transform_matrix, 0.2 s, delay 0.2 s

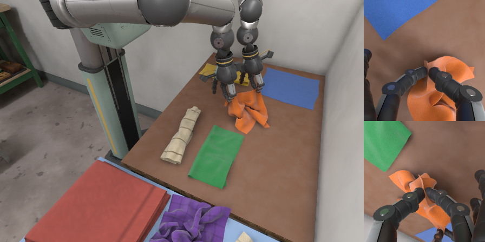R 513 -2 906, 21 2 -98, -71 69 -14, 0, tips 0 -7 145, 23 78 145, 0 6 148, -23 78 145. L 593 141 884, 33 5 -94, 66 -73 19, 0, tips 0 15 145, 23 -80 144, 0 -2 147, -23 -90 139. Base. Camera 659 -670 1429, -33 63 -70, 89 45 -2
right matrix: -0.667 -0.714 0.212 0.513 -0.727 0.686 0.024 -0.002 -0.163 -0.139 -0.977 0.906; gripper: 0.000; thumb: 0.000 -0.007 0.145; index: 0.023 0.078 0.145; middle: 0.000 0.006 0.148; ring: -0.023 0.078 0.145
left matrix: 0.675 0.658 0.334 0.593 0.685 -0.727 0.050 0.141 0.275 0.195 -0.941 0.884; gripper: 0.000; thumb: 0.000 0.015 0.145; index: 0.023 -0.080 0.144; middle: 0.000 -0.002 0.147; ring: -0.023 -0.090 0.139
base: 0.000 0.000 0.000

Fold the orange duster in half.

right matrix: -0.515 -0.829 0.220 0.518 -0.845 0.534 0.035 -0.007 -0.146 -0.168 -0.975 0.921; thumb: 0.000 0.005 0.139; middle: 0.000 -0.014 0.137
left matrix: 0.537 0.786 0.306 0.592 0.815 -0.577 0.050 0.147 0.216 0.222 -0.951 0.898; thumb: 0.000 0.008 0.142; middle: 0.000 0.009 0.142; ring: -0.023 -0.089 0.140
